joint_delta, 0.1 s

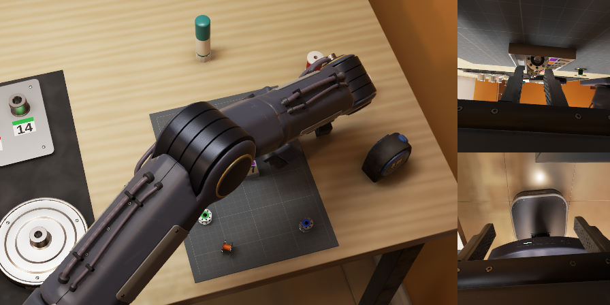R joints -45 26 -3 89 -14 79 47, 377 19 215, 0 0 -100, 0 -100 0, 110. L joints 18 62 -18 48 -29 112 -29, 414 478 28, -82 8 -56, -9 -100 0, 28. Torso joints 426. Camera 207 -69 1042, 19 47 -86, 94 -35 2

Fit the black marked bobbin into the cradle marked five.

L497491499500498508495507
